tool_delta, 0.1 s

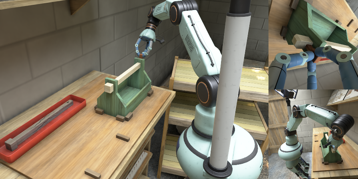R 62 446 1217, -29 81 -51, -37 -59 -72, 8, tips 0 -7 142, 14 4 145, -14 4 145. Base. Camera 676, 2 48 87, 100 -4 0

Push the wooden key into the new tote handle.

R500497504500500500492t500501500i482498492m517498491 B500500500
